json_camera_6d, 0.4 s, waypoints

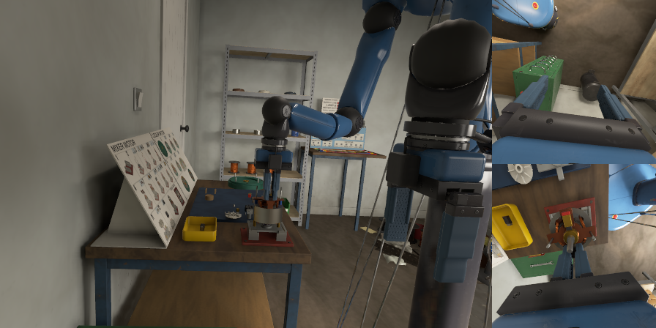R 65 83 837, -6 98 16, 100 5 7, 11. L 209 102 376, -6 98 16, 7 17 -98, 94. Base. Camera 350, 6 -98 -16
{"right": {"position": [0.065, 0.083, 0.837], "rotation": [-0.062, -0.167, 0.984, 0.996, 0.048, 0.071], "gripper": 0.011}, "left": {"position": [0.209, 0.102, 0.376], "rotation": [0.996, 0.047, 0.079, 0.070, 0.167, -0.983], "gripper": 0.094}, "base": [0.000, 0.000, 0.000]}

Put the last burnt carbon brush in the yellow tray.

{"right": {"position": [0.066, 0.070, 0.834], "rotation": [-0.062, -0.167, 0.984, 0.996, 0.048, 0.071], "gripper": 0.000}, "left": {"position": [0.209, 0.102, 0.376], "rotation": [0.996, 0.047, 0.079, 0.070, 0.167, -0.983], "gripper": 0.094}, "base": [0.000, 0.000, 0.000]}
